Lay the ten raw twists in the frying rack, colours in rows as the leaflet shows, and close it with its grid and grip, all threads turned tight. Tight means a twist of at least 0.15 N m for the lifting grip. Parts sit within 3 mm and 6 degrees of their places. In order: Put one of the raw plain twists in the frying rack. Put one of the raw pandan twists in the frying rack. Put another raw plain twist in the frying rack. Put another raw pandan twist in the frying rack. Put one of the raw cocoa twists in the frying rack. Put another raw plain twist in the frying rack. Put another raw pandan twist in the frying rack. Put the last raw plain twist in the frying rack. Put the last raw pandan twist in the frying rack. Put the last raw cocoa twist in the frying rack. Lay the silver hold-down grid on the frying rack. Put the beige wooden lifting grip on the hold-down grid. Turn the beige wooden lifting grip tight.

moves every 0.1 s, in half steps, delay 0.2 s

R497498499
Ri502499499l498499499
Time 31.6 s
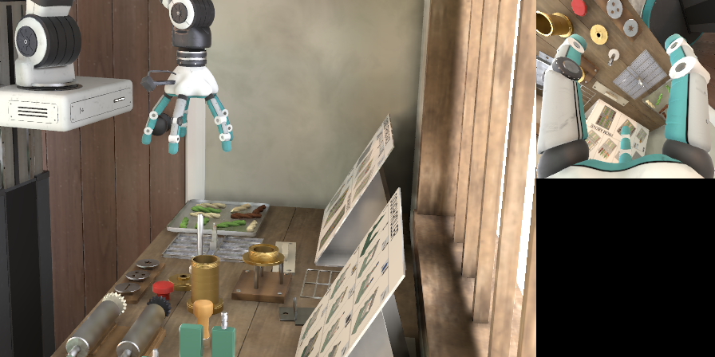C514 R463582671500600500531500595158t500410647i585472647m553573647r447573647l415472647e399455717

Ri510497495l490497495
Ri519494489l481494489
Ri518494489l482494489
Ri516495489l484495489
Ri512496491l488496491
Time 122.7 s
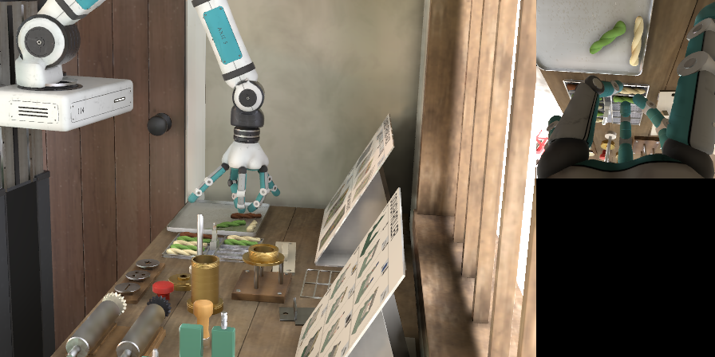C514 R489630722497600498556500417025t500480647i611464631m512516646r488517647l387463629e441478727

R499504540500444500500
R498506539502444499500
R499510533502446499500
R499516529500450500500
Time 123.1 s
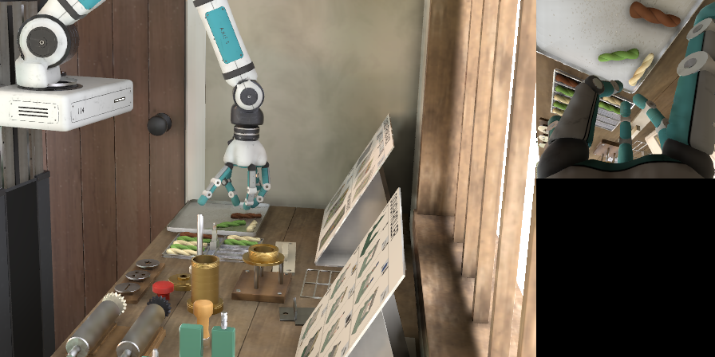C514 R489631732498600497586500449025t500480647i611464631m512516646r488517647l387463629e442478732

R498518520500460500500
R497518511500472500500
R498510504
R498502501502496499500
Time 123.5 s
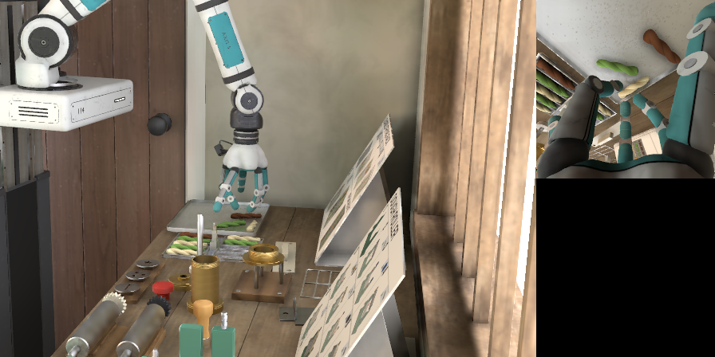C514 R489634737499600496598500481025t500480647i611464631m512516646r488517647l387463629e443480736

hold
hold
R516512495500490500500
R528526492500480500500
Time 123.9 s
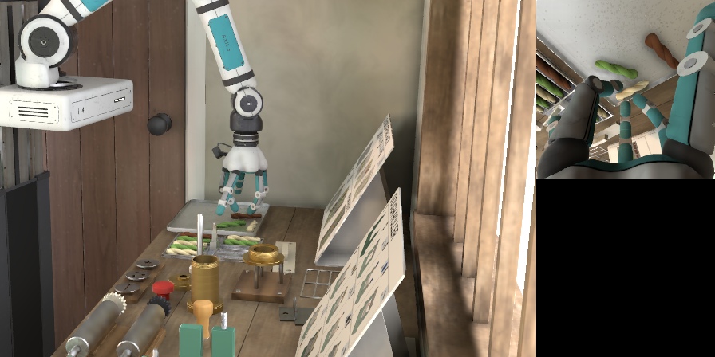C514 R489636738500600497599500485025t500480647i611464631m512516646r488517647l387463629e444481737

R524530493500486500500
R510524496
R493514500
R481504500
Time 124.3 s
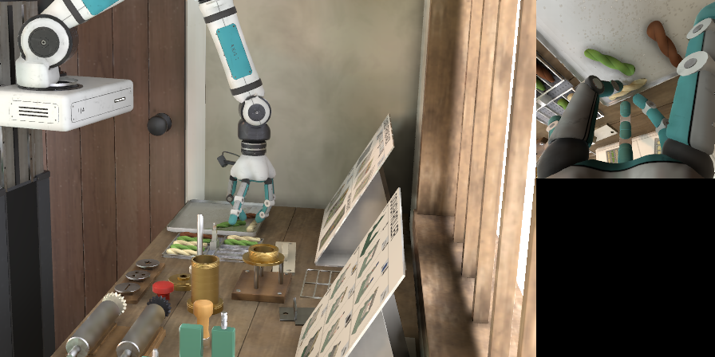C514 R494641737500600497600500494025t500480647i611464631m512516646r488517647l387463629e448486736

R477498500
R478498499
R486498499
hold
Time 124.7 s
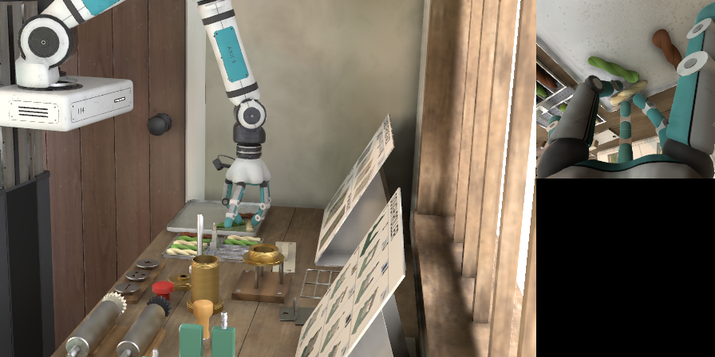C514 R491642737500600497600500494025t500480647i611464631m512516646r488517646l387463629e449487736

R503500501
R506504499
R503508498
R499508498
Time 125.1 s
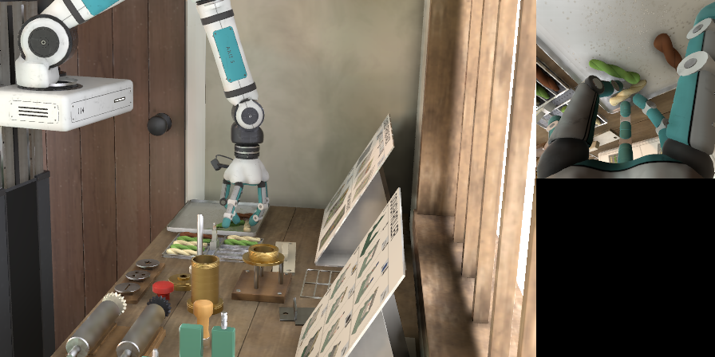C514 R490643737500600497600500494025t500480647i611464631m512516646r488517646l387463629e449487737

R497504499
hold
hold
R499498498t500502500m499499500r501499500
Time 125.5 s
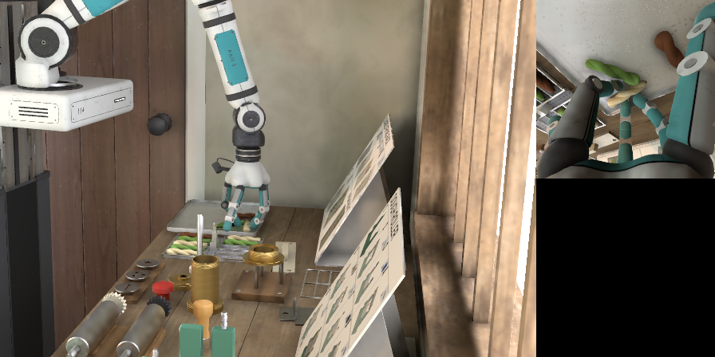C514 R491644737500600497600500494025t500480647i611464631m512516646r488517646l387463629e450488737

Rt500505500m497496500r503496500
Rt500505500
Rt500505500m497496500r503496500
Rt500505500m497496500r503496500
Rm497496500r503496500
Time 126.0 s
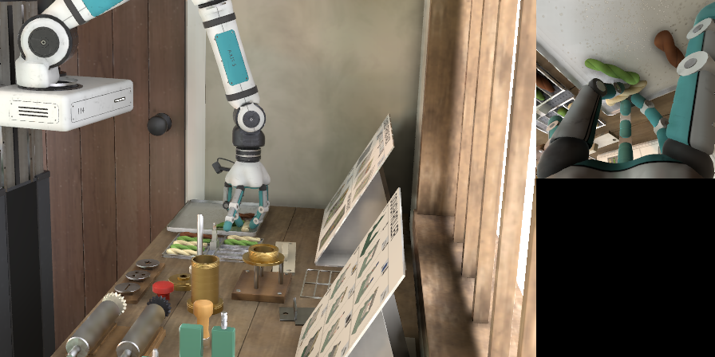C514 R491644737500600497600500494017t500484647i611464631m510513647r490514647l387463629e450488736

Rt500502499i501500499m499498499r501499499
Rt500505496i499500500m498496497r502497497l503501503
R497498499i497501503l506502505
R497490499t500506497i496501503m497496497r502496498l506502505
R497478499i497501502r502497499l506502505
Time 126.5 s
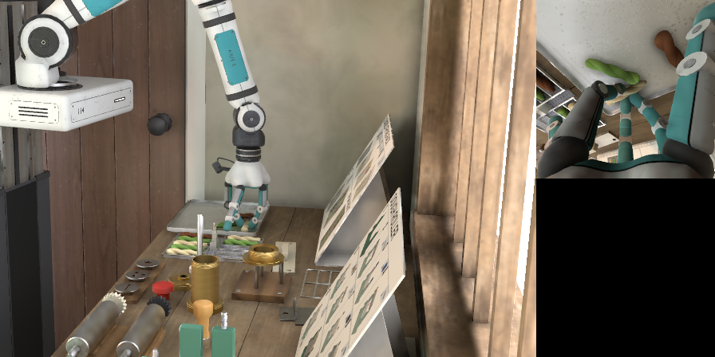C514 R491644737500600497600500494012t500486647i610464632m508512647r492512647l388463629e450488736

R497466499i498501502l506502505
R497460499i495502503m498496498l506502505
R499472498i495502504l506502504
hold
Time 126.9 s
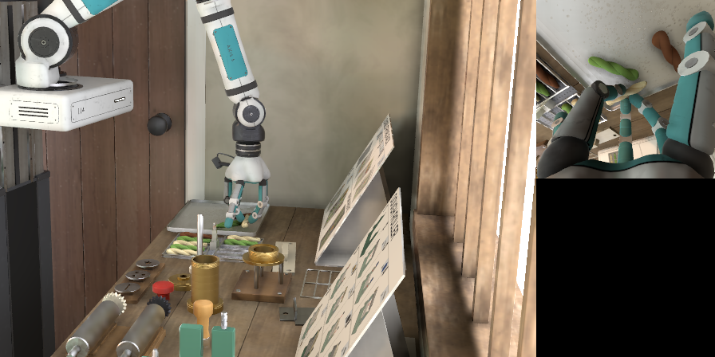C514 R491640737500600497600500494011t500487647i606466635m508512646r492511646l395466636e448485736

Ri496501502r501496498
Ri498500501l502501501
R497496499
R496482498i499500501
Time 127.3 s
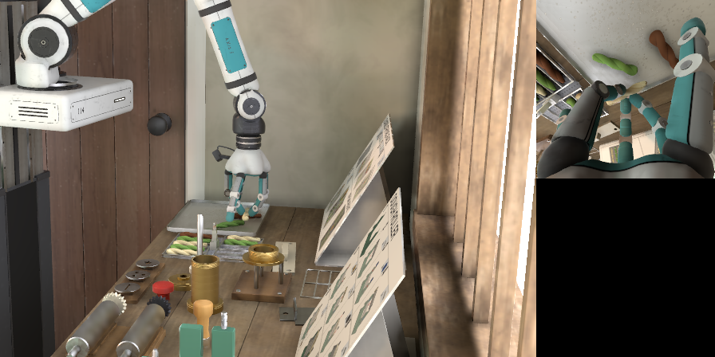C514 R491637737500600497600500494011t500487647i600468639m508512646r492511646l401468640e446483736

R498468492
R496462482500504500500
R495462473500510500500
R495468465500524500500i501500499
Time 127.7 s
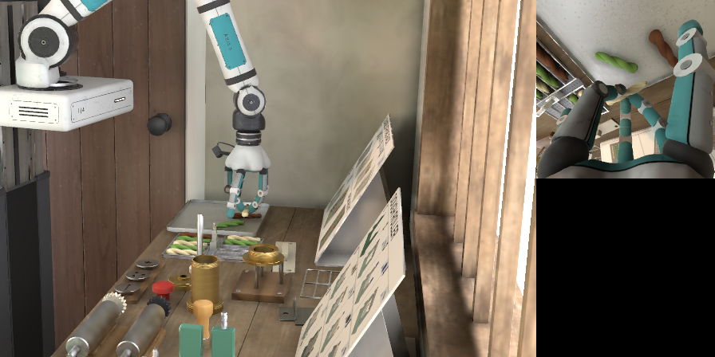C514 R491634736500600497600500494011t500487647i599468640m508511646r492511646l402469641e444480736

R494476459500538500500
R493482455500550500500
R492486453500556500500i499500500
R494490452498558501500
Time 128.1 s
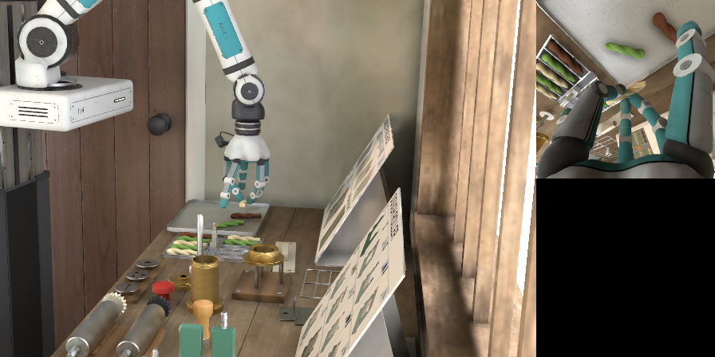C514 R490627729499600497597500477011t500487647i598468640m508511646r492511646l402469641e439476732

R494494452498558501500
R494498452500558500500
R492498453500558500500
R494498452500556500500
